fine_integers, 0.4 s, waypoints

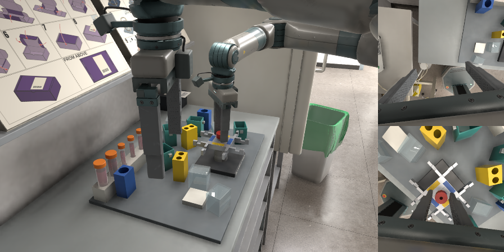R 568 -237 1021, 0 0 -100, 42 -91 0, 44. L 635 204 1231, 0 0 -100, 0 -100 0, 128. Base. Camera 523 620 1484, 15 -88 -45, -99 -16 -2
56823,-23727,102051,30630,6803,54,4414,63500,20392,123117,31415,3,-25,12800,0,0,0

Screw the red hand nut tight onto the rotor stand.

56806,-23785,101994,29879,9665,37,2314,63507,20364,123088,31408,2,-21,12800,6,3,5
